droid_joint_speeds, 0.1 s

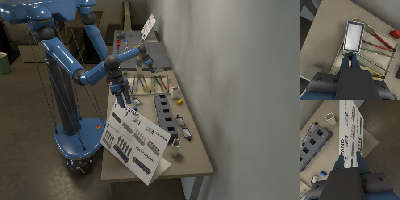R joints 12 53 78 -1 -109 -4, 722 -359 322, 36 -9 -93, -16 -99 3, 40. L joints 27 13 103 1 -91 17, 536 446 96, 38 17 -91, 67 -73 14, 11. Torso joints 677. Base. Camera 1180 -1136 992, -31 75 -58, 91 41 4

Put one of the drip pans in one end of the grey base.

[0.00, 0.00, 0.00, 0.00, 0.00, 0.00, 0.57, -0.44, -0.30, 0.46, -0.03, -0.07, 0.40, 0.99, 0.000, 0.000, 0.000, 0.00]
